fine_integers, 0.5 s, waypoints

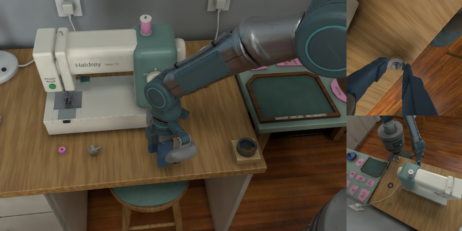R 589 38 48, -5 12 -99, -84 54 11, 39. Camera 361 473 833, 27 -58 -77, -88 -47 4
58867,3833,4756,-14944,27443,2084,3947

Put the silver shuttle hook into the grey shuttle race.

51824,-2589,8125,-19010,22350,-2439,3072
